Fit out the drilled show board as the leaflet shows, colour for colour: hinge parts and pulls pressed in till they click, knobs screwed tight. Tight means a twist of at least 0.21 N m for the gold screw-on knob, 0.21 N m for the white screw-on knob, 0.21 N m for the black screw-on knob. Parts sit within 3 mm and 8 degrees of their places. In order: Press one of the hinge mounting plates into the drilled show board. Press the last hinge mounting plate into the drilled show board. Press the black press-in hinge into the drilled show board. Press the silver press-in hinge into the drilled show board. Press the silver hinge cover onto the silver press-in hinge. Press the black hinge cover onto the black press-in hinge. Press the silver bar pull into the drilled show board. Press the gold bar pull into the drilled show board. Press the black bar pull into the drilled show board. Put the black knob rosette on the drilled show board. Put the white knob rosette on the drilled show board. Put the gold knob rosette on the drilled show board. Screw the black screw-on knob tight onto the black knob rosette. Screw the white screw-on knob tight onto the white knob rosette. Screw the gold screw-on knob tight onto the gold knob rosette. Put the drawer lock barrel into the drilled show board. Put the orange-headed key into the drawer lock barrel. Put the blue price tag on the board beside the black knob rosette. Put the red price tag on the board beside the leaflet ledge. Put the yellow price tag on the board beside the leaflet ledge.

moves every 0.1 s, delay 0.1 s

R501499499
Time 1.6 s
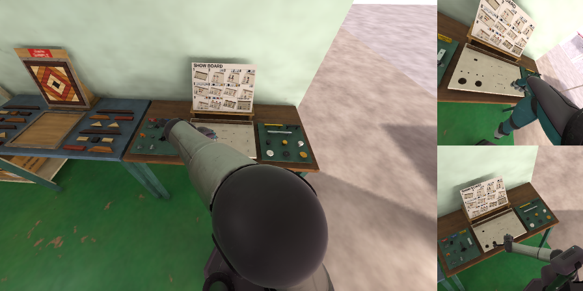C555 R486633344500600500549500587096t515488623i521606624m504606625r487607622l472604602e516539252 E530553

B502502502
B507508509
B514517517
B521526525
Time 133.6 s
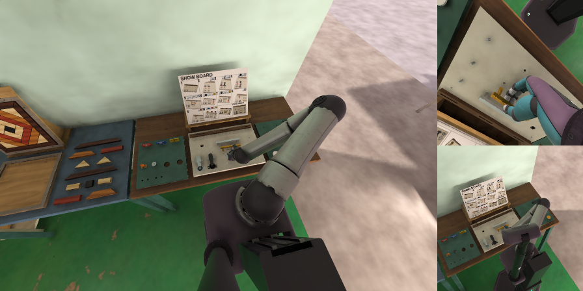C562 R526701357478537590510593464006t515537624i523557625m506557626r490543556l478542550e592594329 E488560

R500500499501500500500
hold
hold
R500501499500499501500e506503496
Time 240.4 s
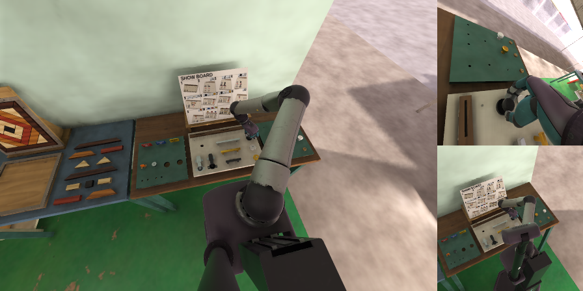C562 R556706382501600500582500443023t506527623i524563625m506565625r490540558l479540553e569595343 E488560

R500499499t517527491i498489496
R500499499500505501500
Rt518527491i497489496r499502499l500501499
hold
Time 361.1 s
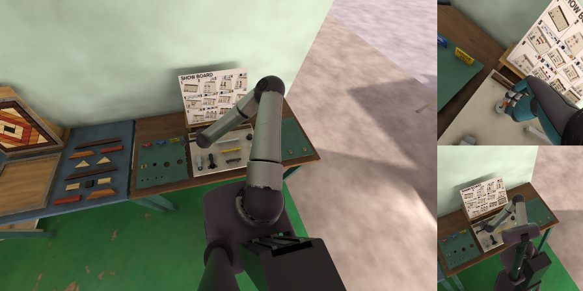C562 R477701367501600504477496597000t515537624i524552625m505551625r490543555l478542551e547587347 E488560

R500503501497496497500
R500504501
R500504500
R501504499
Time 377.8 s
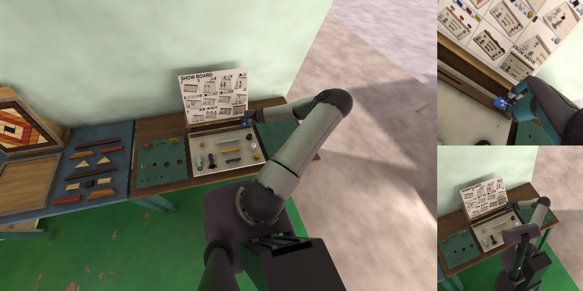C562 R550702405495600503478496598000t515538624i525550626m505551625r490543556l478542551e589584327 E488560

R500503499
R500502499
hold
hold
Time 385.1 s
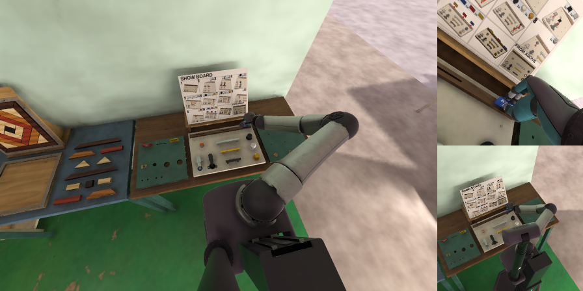C562 R550705405496599514479485597000t515538624i524551625m505551625r490543556l478542551e603600319 E488560

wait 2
Rt501509497i498494497m500495497
R499499499t500499500i500499500m500499500
Rt500498500i500502500m500502500
Rt500496500i500504500m500504500
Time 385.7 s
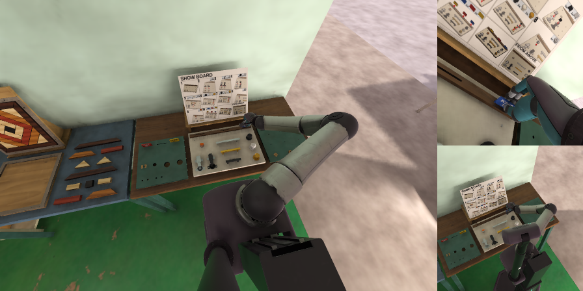C562 R550706405496599514479485597001t515536624i524552626m505552626r490543556l478542551e603600319 E488560

Rt500490500i501516501m499514500r500499502l500499501
Rt500487500i500515499m500515499r500497503l501497503
R500497499t500493501i500511500m501511500r500499505l500499504
R500494499r500499503l500499503
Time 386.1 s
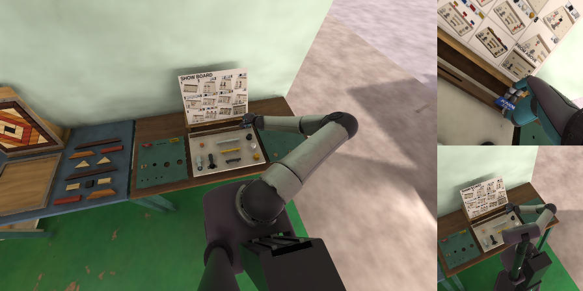C562 R550706405496599514479485597026t515525624i524566625m505566625r490541559l478540553e603600319 E488560

R500484499r500500502l501500506
R497474498r500501504
R486472496r500501504
R472476493
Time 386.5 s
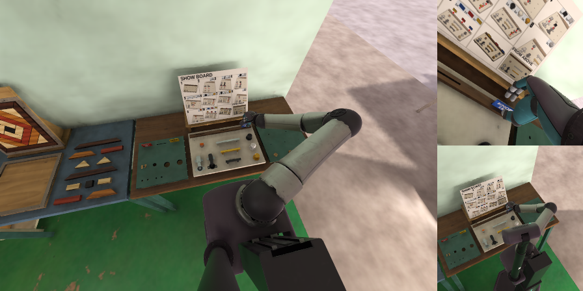C562 R549699404496599514479485597026t515526625i524567626m506567626r490542563l479539559e601593319 E488560

R455485489499500500500r500500502e483487514
R443492487498500499500r500499501e479496521
R434496485
R430498484498500499500r500499501
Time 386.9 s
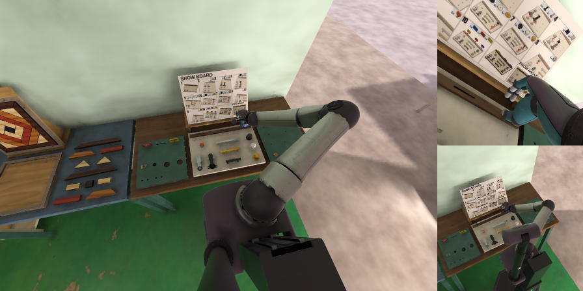C562 R533696401496599513479487597026t515526625i524567626m506567626r490541565l479539559e595591325 E488560

R428499483e465506532
R428499483498500499500e463508532
R427500483
R428499483498500499500
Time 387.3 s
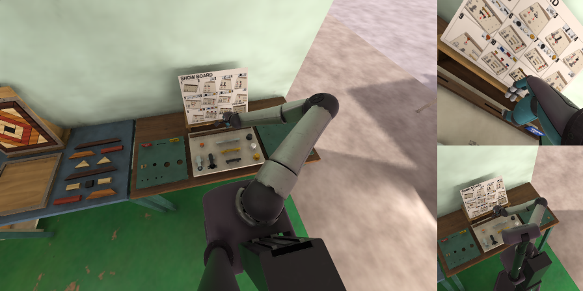C562 R511695396497599511479489597026t515526625i524567626m506567626r490540566l479539559e584593335 E488560

R427500483498500500500e452507530
R428500483498500500500e450510528
R428499483498500500500e446513526
R428499483498500499500e445510523
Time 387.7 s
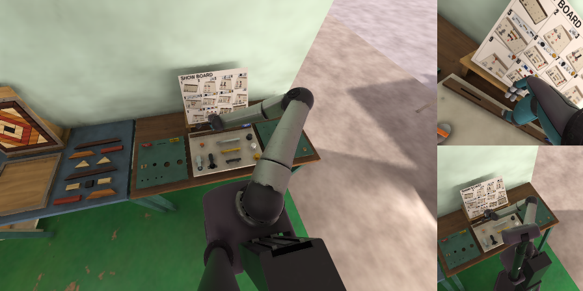C562 R488695391497600509479491597026t515526625i524567626m506567626r490540566l479539559e568595344 E488560

R428499482e441512521
R428499483498500499500e440511517
R428499483e438513514
R428500483498500500500e438514510
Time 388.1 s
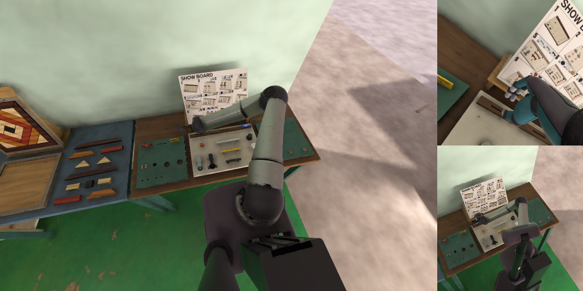C562 R465696386498600506479493598026t515526625i524567626m506567626r490540566l479539559e549599350 E488560

R428499483e437513506
R429499483498500500500e436513502
R429499482498500499500e436514498
R429499483e436515494
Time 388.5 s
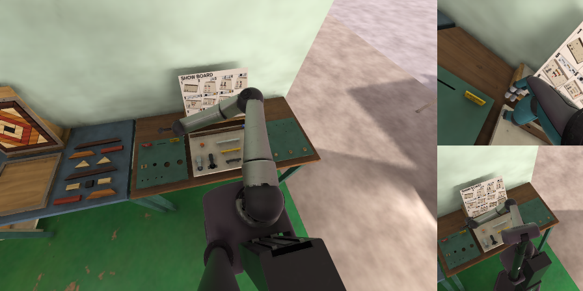C562 R442695380499600504479496598026t515526625i524567626m506567626r490540566l479539559e529603351 E488560

R429499483498500499500e436516490
R429499483e435516486
R429498483e435519482
R430499483499500500500
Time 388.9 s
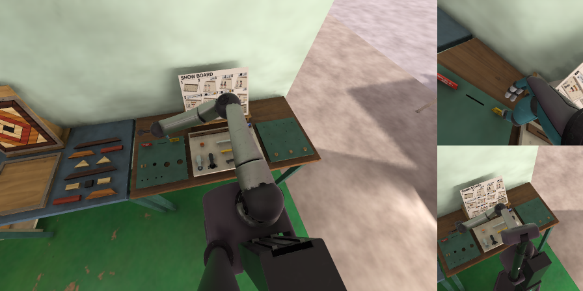C562 R419695375500600502479498598026t515526625i524567626m506567626r490540566l479539559e509608347 E488560

R430501483498500500500
R432505483
R440514485
R451522487
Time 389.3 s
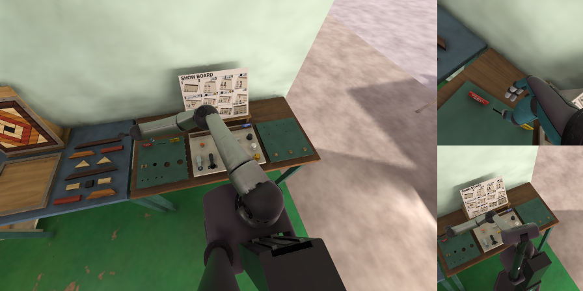C562 R397697370500600500479500598026t515526625i524567626m506567626r490540566l479539559e489615338 E488560

R465525491
R477522494
R488514497
hold
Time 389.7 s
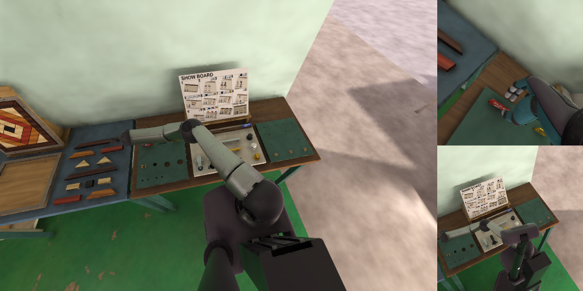C562 R387705368500600500479500598026t515526625i524567626m506567626r490540566l479539559e479623329 E488560

hold
hold
hold
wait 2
R502499499
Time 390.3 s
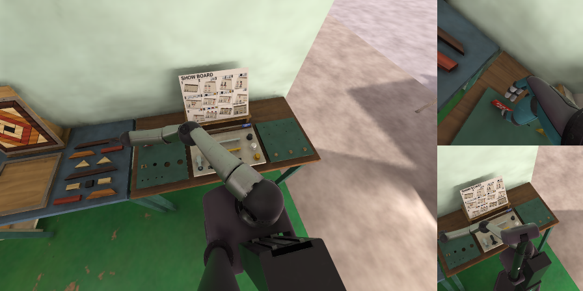C562 R386706368500600500479500598026t515526625i524567626m506567626r490540566l479539559e478623328 E488560

R503498499
hold
hold
R502499499
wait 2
R501507499t500507500i500494500m500495500
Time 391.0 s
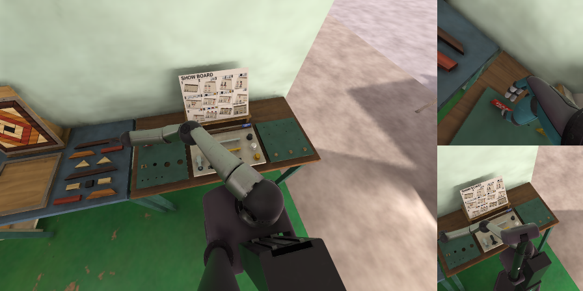C562 R387705368500600500479500598026t515526625i524567626m506567626r490540566l479539559e478623329 E488560

R501514500
R501518500i500494500m500494500
R501517500t500506500i500493500m500494500
R502512500500500500500t500506500i500494500m500494500
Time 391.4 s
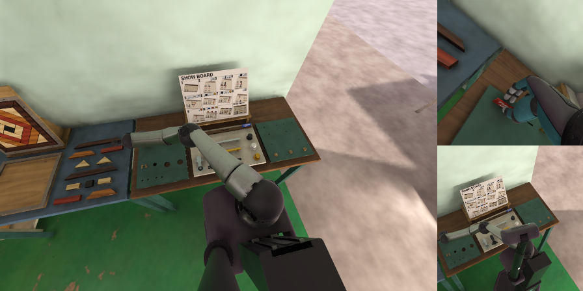C562 R387710368500600500479500598012t515533625i524560626m506561626r490540566l479539559e477626327 E488560

R502507499t500506500i500493500m500494500
R501502499t500506499i500493499m500494499
Rt500506499m500494499
Ri499497499m500498499
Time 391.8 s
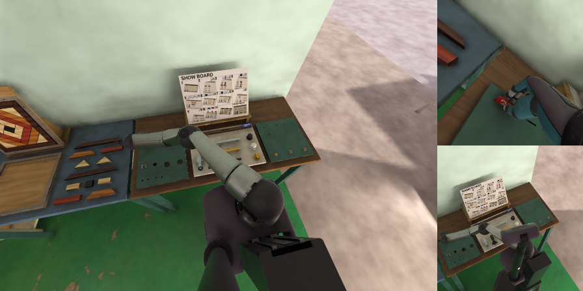C562 R387712368500600500479500598000t515538625i525553626m506554625r490540566l479539559e477627327 E488560

Rt501513496i498495498m500496498r500500498l500500499
Rt502520492i497491496m500493496r500500497l500500497
Rt503522491i497490496m499492496
Ri497489495m499491495r500500497
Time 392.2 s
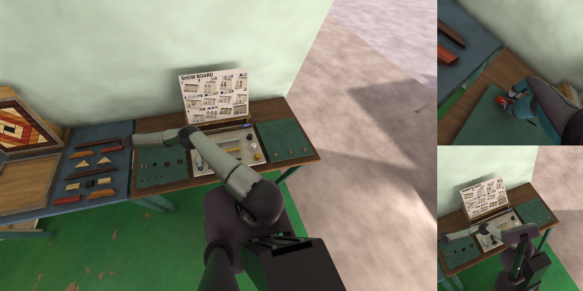C562 R387713368500600500479500598000t515541624i524553626m507554625r490540563l479540557e477627327 E488560

Rr500500497l501501498
R502498499i498488495l501501498
R502494499r500500497l501501498
R502484499i498489496l500500498
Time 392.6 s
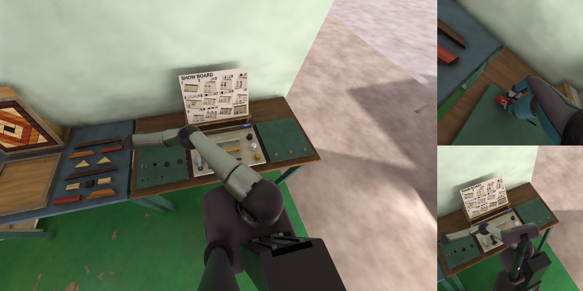C562 R387712368500600500479500598000t515541624i524553626m506554625r490540560l479540555e477627327 E488560

R502472500r500501497l500500498
R504462500
R509458501r500501498l500501498
R516458502e519474519
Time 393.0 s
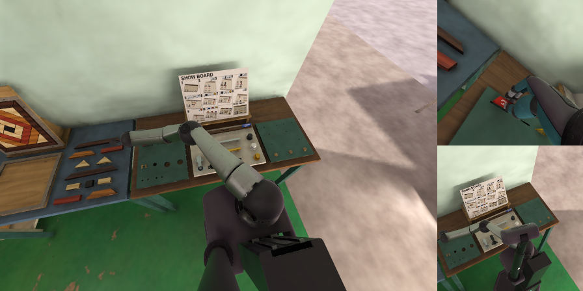C562 R388702368500600500479500598000t515541624i525553626m506554625r490541558l479541552e480621330 E488560

R524462504e525475522
R534469506r499501499l500501499e535477526
R544476509
R555484511501500500500
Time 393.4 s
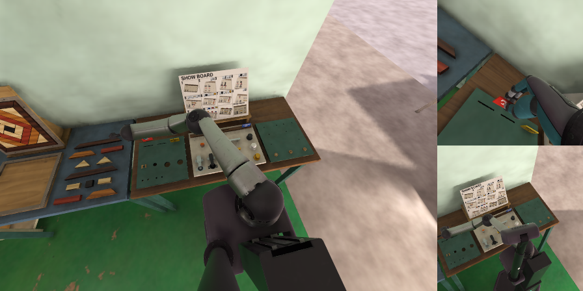C562 R397693370500600500479500598000t515541624i525553626m506554625r490542556l478542551e490613338 E488560

R564491513
R571496514
R573498514501500500500e564484522
R574499514e566486518
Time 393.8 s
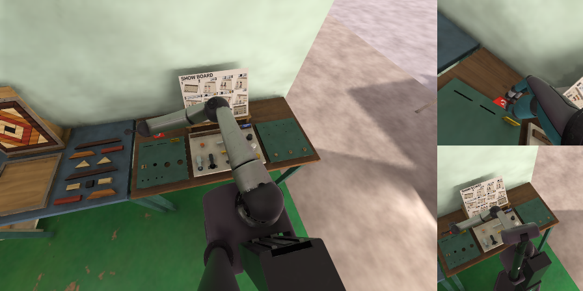C562 R417690375500600502479498598000t515541624i525553626m506554625r490542556l478542551e509606347 E488560

R574500514
R574499514501500500500
R574500514e565486505
R574499514e564487501
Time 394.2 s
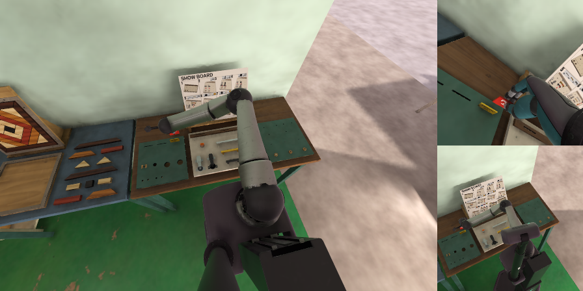C562 R440690380499600503479497598000t515541624i525553626m506554625r490542556l478542551e529601351 E488560

R574499514501500500500e564488497
R574499515e562488493
R574499515e562487489
R574500514501500500500e562486485
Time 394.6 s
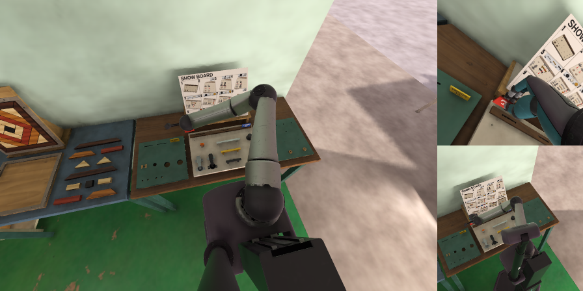C562 R463690385499600504479496598000t515541624i525553626m506554625r490542556l478542551e550597349 E488560

R574499514e558487482
R574500514e557488479
R573500514501500500500e555489476
R572503514e553491474
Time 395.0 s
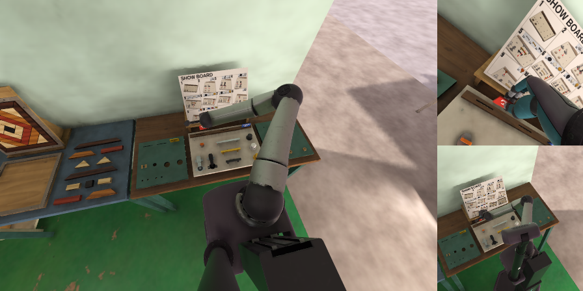C562 R487690391499600505479495598000t515541624i525553626m506554625r490542556l478542551e568593343 E488560

R570508514e547497475
R563516512
R553523510
R540525507
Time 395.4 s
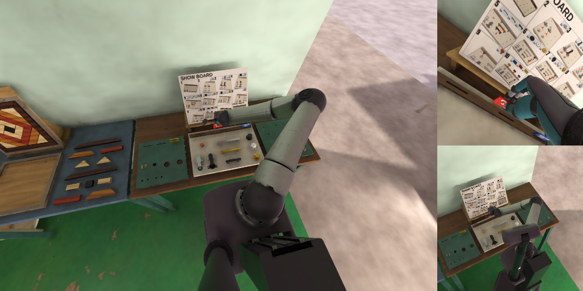C562 R507694395499600506479494598000t515541624i525553626m506554625r490542556l478542551e582593336 E488560

R528521505
R516513502501500501500
R508506501
hold
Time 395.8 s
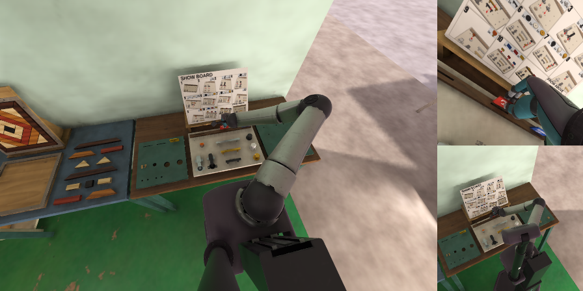C562 R514700397498600506479494598000t515541624i525553626m506554625r490542556l478542551e586596334 E488560

hold
R500500499
hold
R500500499500501500500t504521491i496488495r500501499
R501501498499503500500
R501502498498505501500
